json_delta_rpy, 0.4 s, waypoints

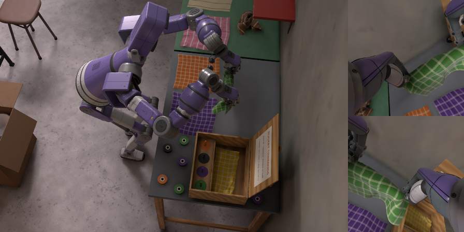R 591 -193 1053, 0 0 -100, 100 0 0, 0, tips 9 46 120, 22 48 125, 4 60 123, -12 48 121. L 592 -18 1052, 0 0 -100, -100 -1 0, 0, tips 17 -47 121, 19 -58 125, 4 -54 124, -12 -51 121. Base. Camera 479 -1158 2583, -7 49 -87, 99 14 -1

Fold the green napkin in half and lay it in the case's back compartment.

{"right": {"position": {"x": -0.2, "y": -39.9, "z": 0.5}, "rotation": {"roll": -0.1, "pitch": 0.0, "yaw": -0.1}, "thumb": {"thumb_x": 9.4, "thumb_y": 23.0, "thumb_z": -11.8}, "index": {"index_x": -3.6, "index_y": -20.0, "index_z": -11.0}, "middle": {"middle_x": 0.5, "middle_y": -4.9, "middle_z": -1.9}}, "left": {"position": {"x": -0.5, "y": -39.5, "z": -0.1}, "rotation": {"roll": -0.1, "pitch": -0.2, "yaw": -0.1}, "thumb": {"thumb_x": 2.5, "thumb_y": -22.6, "thumb_z": -12.4}, "index": {"index_x": 0.7, "index_y": 20.4, "index_z": -8.8}, "middle": {"middle_x": 0.4, "middle_y": 6.5, "middle_z": -3.3}, "ring": {"ring_x": 0.0, "ring_y": -0.4, "ring_z": 0.0}}}
